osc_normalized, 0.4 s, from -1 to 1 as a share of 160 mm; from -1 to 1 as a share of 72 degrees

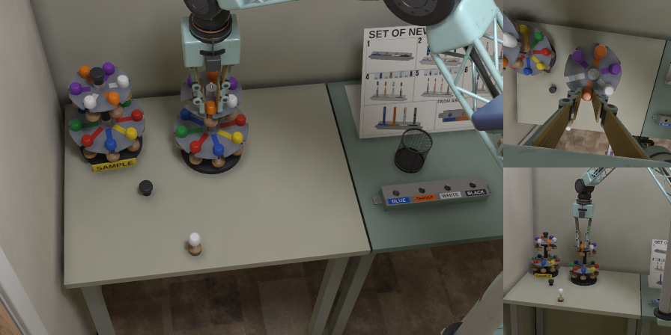R 615 643 1047, 0 0 -100, -2 -100 0, 28. Camera -424 761 2296, 55 -12 -82, -15 -99 5

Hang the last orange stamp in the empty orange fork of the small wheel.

[0.004, -0.094, -0.005, -0.005, 0.003, 0.093, 0.70]
